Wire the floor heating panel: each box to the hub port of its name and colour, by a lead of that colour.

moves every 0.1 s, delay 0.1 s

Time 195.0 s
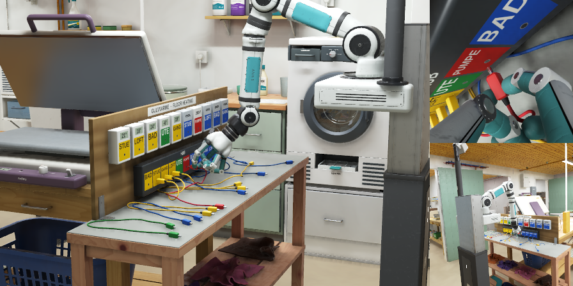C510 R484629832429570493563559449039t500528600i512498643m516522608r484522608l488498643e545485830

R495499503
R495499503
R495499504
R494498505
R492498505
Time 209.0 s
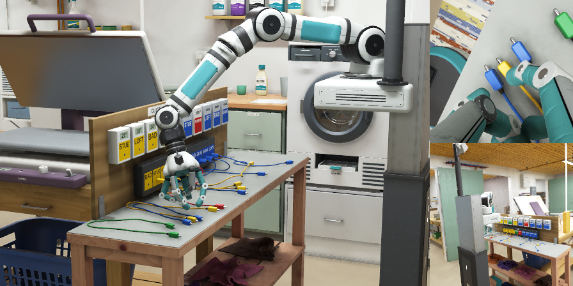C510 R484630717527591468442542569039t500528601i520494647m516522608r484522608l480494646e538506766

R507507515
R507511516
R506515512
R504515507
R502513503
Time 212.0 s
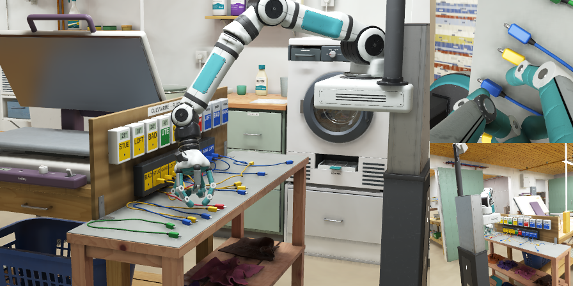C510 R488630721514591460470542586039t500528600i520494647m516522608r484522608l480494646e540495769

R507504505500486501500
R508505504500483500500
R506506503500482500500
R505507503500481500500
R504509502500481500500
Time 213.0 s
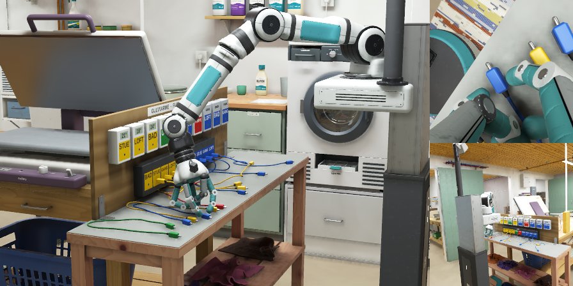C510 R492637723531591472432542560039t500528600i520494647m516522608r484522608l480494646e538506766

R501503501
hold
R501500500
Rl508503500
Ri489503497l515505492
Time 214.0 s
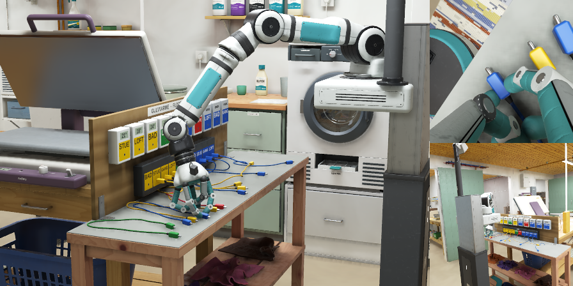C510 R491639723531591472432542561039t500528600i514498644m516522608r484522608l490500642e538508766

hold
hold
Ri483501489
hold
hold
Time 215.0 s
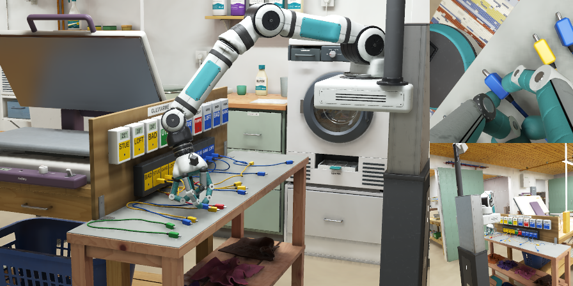C510 R491631727533591474428542555039t500528600i513496644m516522608r484522608l489501642e538503768

R507477539500483499500
R510483546500483499500
R512490549500483500500
R515498550501483500500
R516504549501483500500
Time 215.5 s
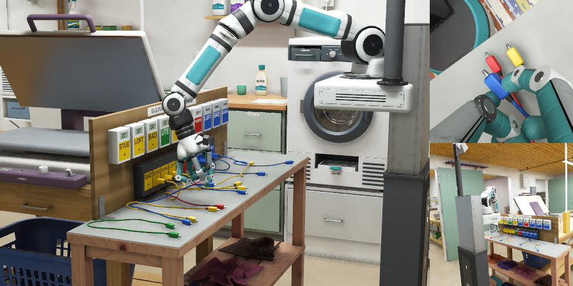C510 R495622749539591485415542531039t500528600i513496644m516522608r484522608l489501642e539492776

R516510545501484500500
R515515540500484500500
R514520533500485500500
R513523525501486500500
R511523516501488500500
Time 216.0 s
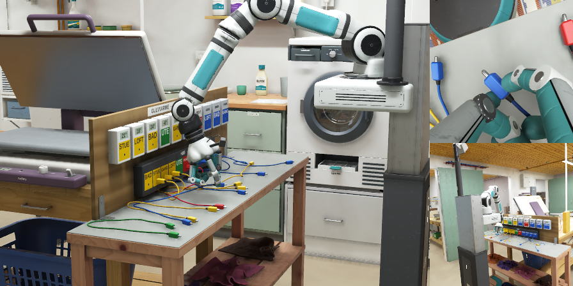C510 R503629771542591496409542505039t500528601i513496644m516522608r484522608l489501642e537491783

R508521508501491500500
R505518504
R504514502
R503507501
R502502500
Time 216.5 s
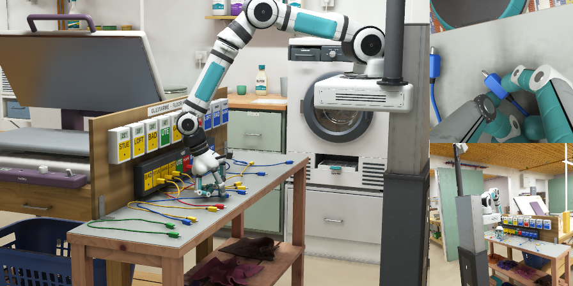C510 R506638774542591502409542496039t500528600i513496643m516522608r484522608l489501642e535497783

hold
hold
Ri502499498l498498498
Ri508498500l492497500
Ri508498500
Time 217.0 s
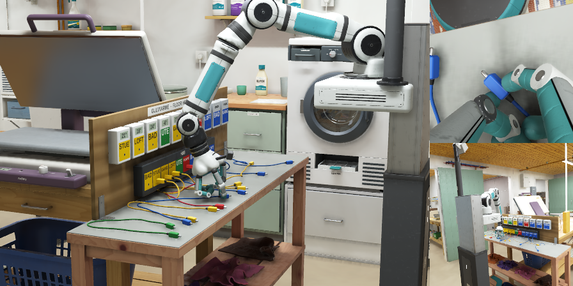C510 R506639774542591502409542496039t500528601i515495643m516522608r484522608l488500641e535497783

Ri508498499l492498499
Ri503499502l492496503
Ri499500503l497496504
Ri496501502l503497503
Ri497501502l504499502
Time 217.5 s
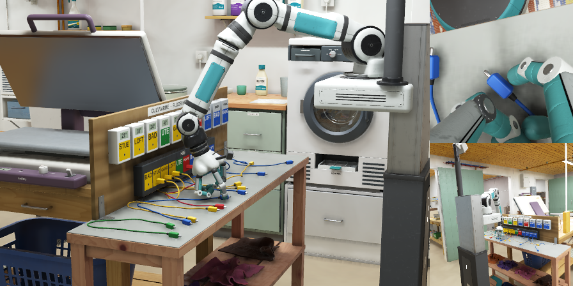C510 R506638774542591502409542496039t500528600i522493645m516522608r484522608l478495644e535497783

Rl502499502
hold
hold
R499493495500501500500
R497485489500503499500
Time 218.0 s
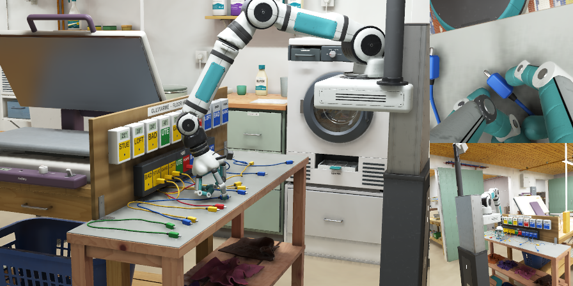C510 R506638774542591502409542497039t500528601i519494647m516522608r484522608l480494646e535497783

R495479483500505499500
R494476478499507498500
R491474470499508497500
R489475464499509497500
R488480460500510497500
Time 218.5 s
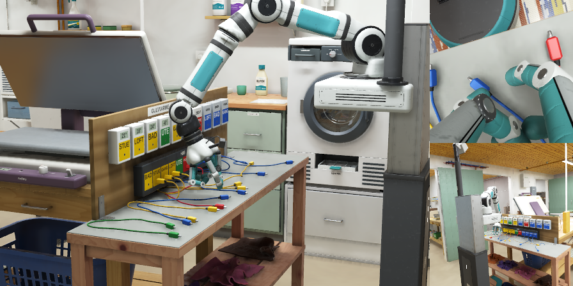C510 R501626762545589496411545506039t500528600i519494647m516522608r484522608l481494646e537493780

R488486458499511497500
R489495461499511497500
R490504467499511497500
R493514476499510497500
R496519484498509497500
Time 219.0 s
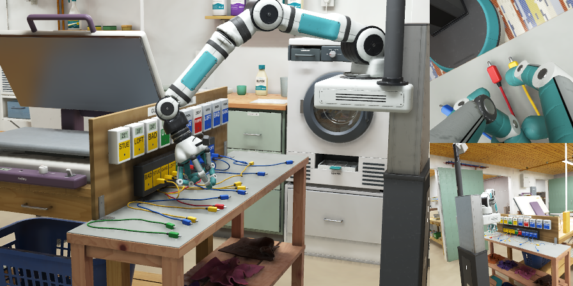C510 R495623741548586487417550523039t500528600i519494647m516522608r484522608l481494646e537499773

R499520492498507498500
R500517497499505499500
R501510500
hold
hold
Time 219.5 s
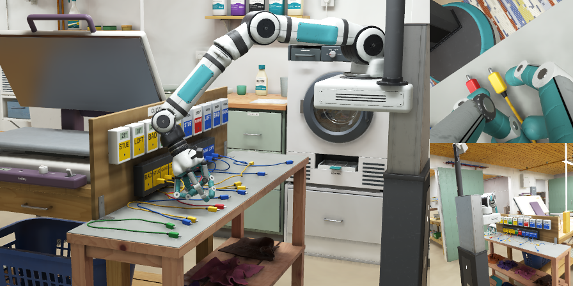C510 R494630738550585481421553530039t500528600i519494647m516522608r484522608l481494646e535509772

hold
R503506504
R505511508
R505516507500499500500
R503516504
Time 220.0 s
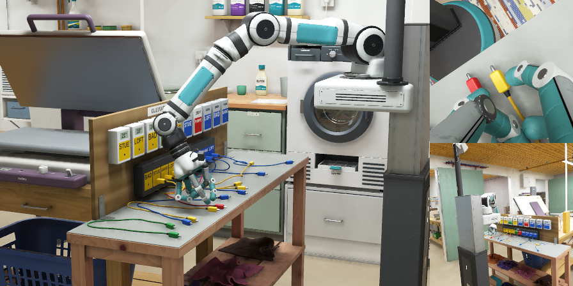C510 R495633740550585481421553530039t500528600i519494647m516522608r484522608l481494646e535510773

R502515502
R501511501
R501506500
hold
hold
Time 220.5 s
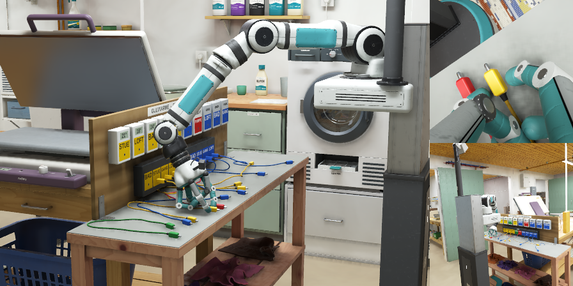C510 R495639740550585481420553529039t500528601i519494647m516522608r484522608l481494646e534515773

hold
Ri489503497l510503498
R501500501i484505491l515505492
Ri484505490l516505491
Ri484505489l516505490
Ri484502489l516503489
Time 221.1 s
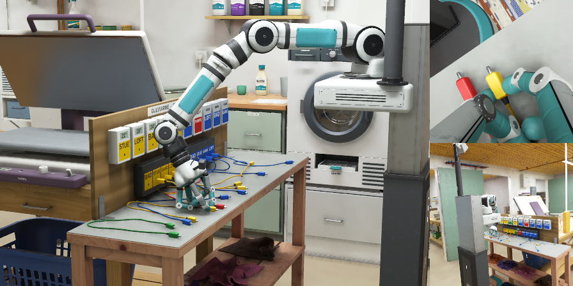C510 R495639740550585481420553529039t500528600i512498643m516522608r484522608l487498644e534515773

Rl516501489
Ri484500489l516501490
Ri484500490
hold
hold
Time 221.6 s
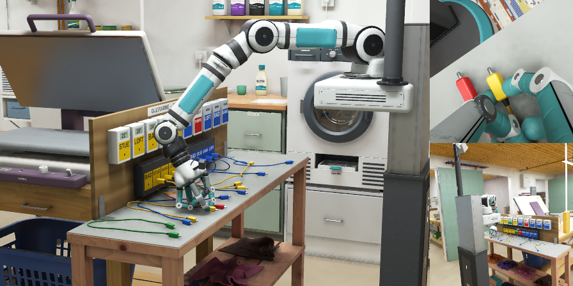C510 R495639740550585481420553529039t500528601i511499642m516522608r484522608l487499643e534515773

R495498503501498503500
R489495505502495506500
R485491505502490508500
R485490505502486509500
R484488506502483509500
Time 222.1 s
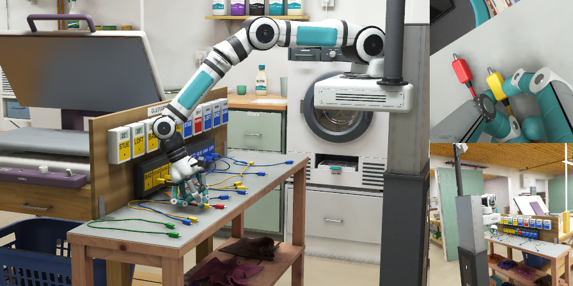C510 R490637742544589488413545522039t500528600i511499642m516522608r484522608l487498643e535513772

R483486507502482509500
R483485507501482508500
R483483507500482507500
R484483507500481506500
R485483507500481505500
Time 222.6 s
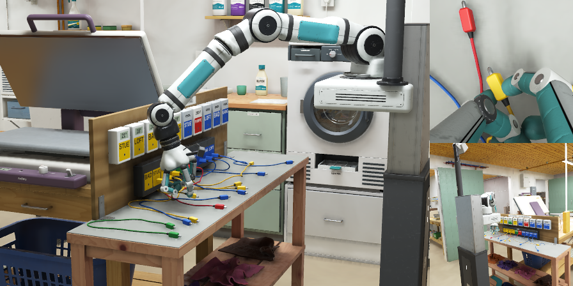C510 R480629746532595502406532492039t500528600i511499642m516522608r484522608l487498643e536507770

R487483507500481504500
R488483507499481503500
R489484507499480503500
R490485507500480502500
R491486506500481502500
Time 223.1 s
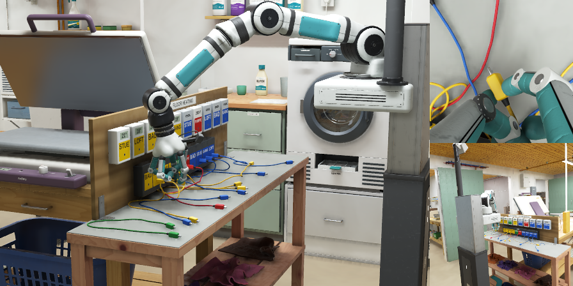C510 R473620750523597511413526458039t500528600i511499642m516522608r484522608l487498643e537502770

R493488506499481501500
R495492507500480500500
R496494506500480500500
R498496505500481500500
R500498505501481500500
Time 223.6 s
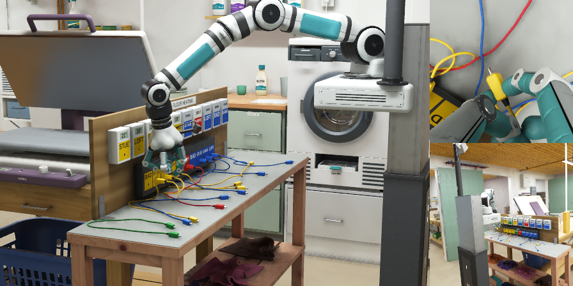C510 R468615753517597518433524430039t500528600i511499642m516522608r484522608l487499643e538498770

R503500504502480500500
R504501503502480499500
R504500503502481499500
R504500504502481499500
R504501504503481500500
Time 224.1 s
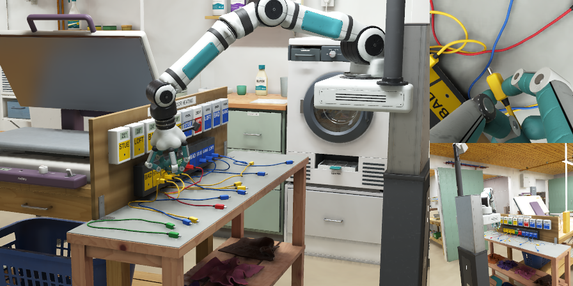C510 R469615755511596526463528411039t500528601i511499642m516522608r484522608l487499643e540495768

R504502503503481500500
R505502503503481499500
R505503504504481499500
R504505504504481500500
R504506504504481501500
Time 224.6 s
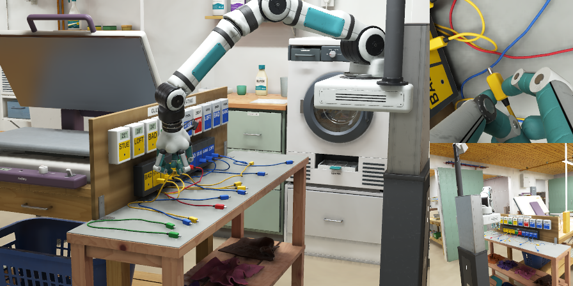C510 R470616757501594534497534406039t500528600i511499642m516522608r484522608l487499643e542492766

R503506504504480501500
R501507505504481501500
R500507505505481501500
R499508506505481502500
R499508505504481502500
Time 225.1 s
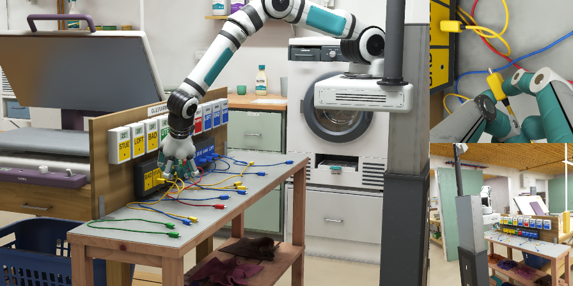C510 R470619759487591539529541414039t500528601i511499642m516522608r484522608l487499643e544490764

R498508506504481502500
R497508506505481503500
R496508506505481504500
R495507506504481504500
R494507507503481504500
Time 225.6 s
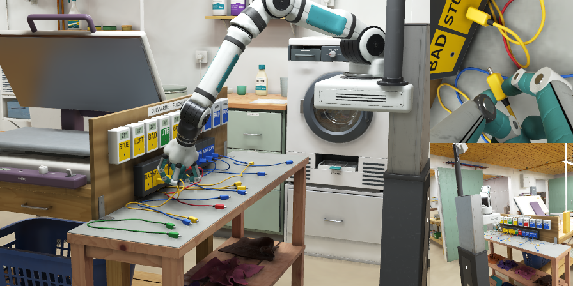C510 R467624762469587539555550433039t500528600i511499642m516522608r484522608l487499643e544489764

R493506507503481504500
R492506507504482505500
R491505507504482505500
R491504507503481505500
R491502507502482505500
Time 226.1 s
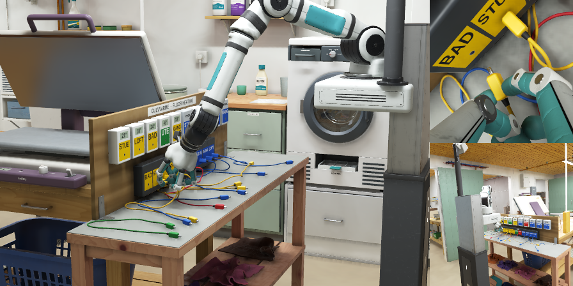C510 R462626765450581530570558458039t500528601i511499642m516522608r484522608l487499643e543489766

R492502507502484504500
R496501504501490503500
hold
hold
R501500501
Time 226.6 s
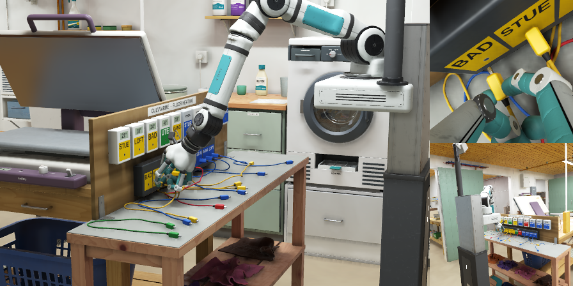C510 R459627767442578522573562472039t500528600i511499642m516522608r484522608l487499643e542489770

R500501501500499500500
R498503502
R496505503500499500500
R495504504500499500500
R495501503
R496499502
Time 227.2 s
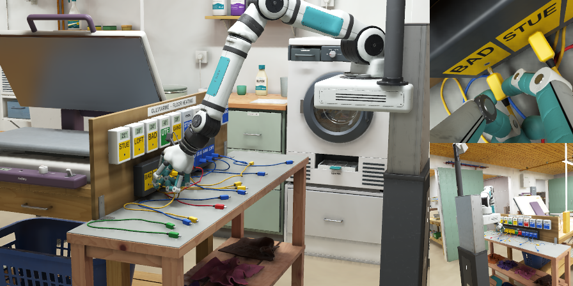C510 R457629768442578521574562474039t500528600i511499642m516522608r484522608l487499643e541491771

R496499502
R495498503
R493498504
R492498505
R492498505
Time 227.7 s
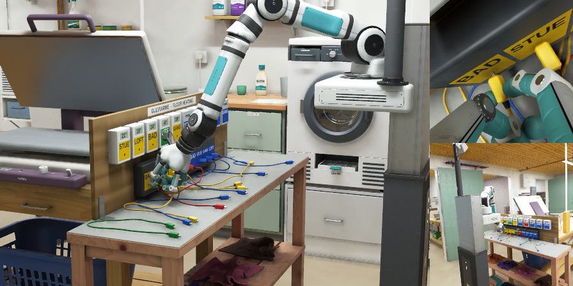C510 R454628769442579520574562474039t500528600i511501641m516522608r484522608l487501643e540491772

hold
hold
hold
R496500503
R496501503
hold
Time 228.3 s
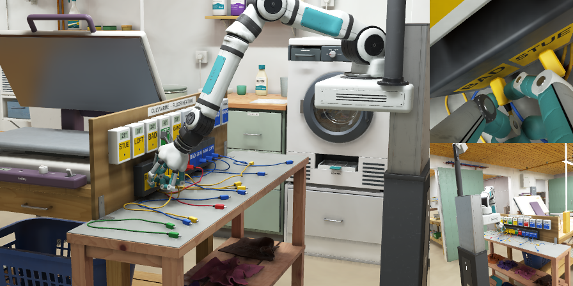C510 R453627769442579520574562474039t500528600i511503641m516522608r484522608l487503642e540492773

hold
hold
R499501502
R501502501
R501502501
